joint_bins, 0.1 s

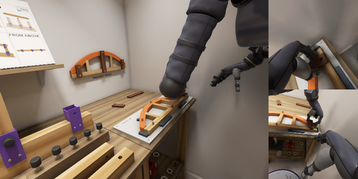R joints -20 7 -35 136 10 -75 10, 268 37 130, -16 34 -93, 86 51 4, 96, tips 15 -12 123, 21 106 124, 4 106 125, -13 107 122, -28 104 102. L joints 3 22 -12 112 31 -86 -19, 429 202 62, -17 14 -98, -76 62 22, 28, tips 15 -24 125, 23 -67 125, 7 -66 126, -10 -42 56, -22 -42 51. Torso joints 759. Camera -374 466 327, 96 4 -28, 2 -100 -7

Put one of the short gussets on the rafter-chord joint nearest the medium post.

128 128 128 128 128 128 128 255 128 128 128 128 128 128 128 128 128 128 128 128 128 128 128 118 129 135 132 134 143 122 35 128 128 128 128 128 128 128 128 128 128 128 128 128 128 128 128
